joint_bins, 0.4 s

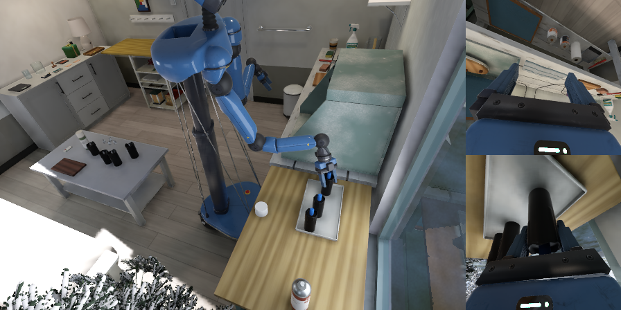R joints 7 18 84 -21 -87 54, 588 -360 962, 20 -39 -90, 89 46 0, 54. L joints 76 1 120 35 -108 -61, 288 541 1050, 57 0 -82, 0 100 0, 94. Torso joints 801. Base. Camera 318 -1286 1993, -16 73 -66, 99 11 -12

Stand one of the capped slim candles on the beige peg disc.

114 100 191 132 99 104 121 128 128 128 128 128 128 255 128 128 128 128
